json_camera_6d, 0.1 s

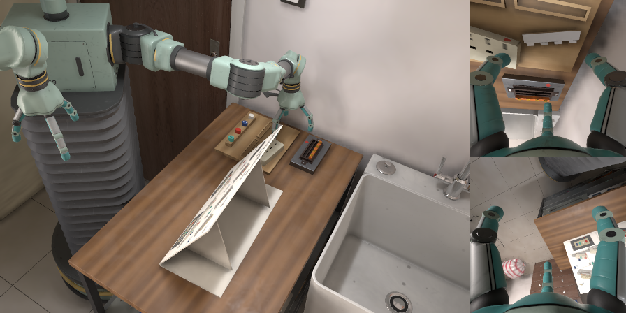R -442 -51 991, -6 71 70, 99 -5 13, 142, tips 0 -82 147, 71 41 147, -71 41 147. L 199 -115 1462, 7 75 66, -13 -65 75, 127, tips 0 72 146, 62 -36 147, -62 -36 147. Base. Camera 1853, 6 -72 -70
{"right": {"position": [-0.442, -0.051, 0.991], "rotation": [-0.129, -0.699, 0.703, 0.990, -0.050, 0.132], "gripper": 0.142, "thumb": [0.000, -0.082, 0.147], "index": [0.071, 0.041, 0.147], "middle": [-0.071, 0.041, 0.147]}, "left": {"position": [0.199, -0.115, 1.462], "rotation": [-0.989, 0.139, -0.053, -0.131, -0.652, 0.747], "gripper": 0.127, "thumb": [0.000, 0.072, 0.146], "index": [0.062, -0.036, 0.147], "middle": [-0.062, -0.036, 0.147]}, "base": [0.000, 0.000, 0.000]}

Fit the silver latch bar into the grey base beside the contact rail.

{"right": {"position": [-0.441, -0.051, 0.991], "rotation": [-0.129, -0.698, 0.704, 0.990, -0.051, 0.131], "gripper": 0.142, "thumb": [0.000, -0.082, 0.147], "index": [0.071, 0.041, 0.147], "middle": [-0.071, 0.041, 0.147]}, "left": {"position": [0.183, -0.122, 1.479], "rotation": [-0.978, 0.196, -0.072, -0.182, -0.629, 0.756], "gripper": 0.128, "thumb": [0.000, 0.072, 0.146], "index": [0.062, -0.036, 0.147], "middle": [-0.062, -0.036, 0.147]}, "base": [0.000, 0.000, 0.000]}
